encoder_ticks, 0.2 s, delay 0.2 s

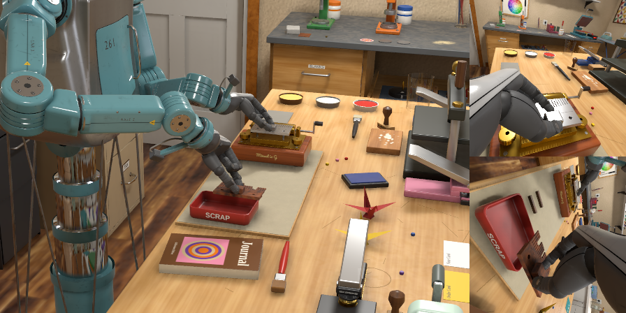R joints 37 61 -50 104 80 -40 -74, 490 -262 106, 57 -6 -82, 2 100 -6, 8, tips 16 30 124, 16 62 126, 7 45 63. L joints 14 -1 -42 100 -56 -99 137, 473 138 105, 78 3 -63, 2 -100 -3, 8, tips 15 -30 124, 15 -62 126, 6 -45 63. Torso joints 425. Base. Camera 843 -1717 755, -22 90 -36, 97 25 2
2473,2739,1475,3230,2959,1590,1202,8,16,30,124,16,62,126,7,45,63,2203,2036,1566,3181,1416,927,3607,8,15,-30,124,15,-62,126,6,-45,63,425,0,0,2048

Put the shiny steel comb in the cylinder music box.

2473,2740,1475,3231,2959,1591,1203,0,17,45,120,18,46,120,7,45,63,2196,2037,1567,3163,1416,942,3626,0,18,-44,119,17,-47,120,6,-45,64,425,0,0,2048
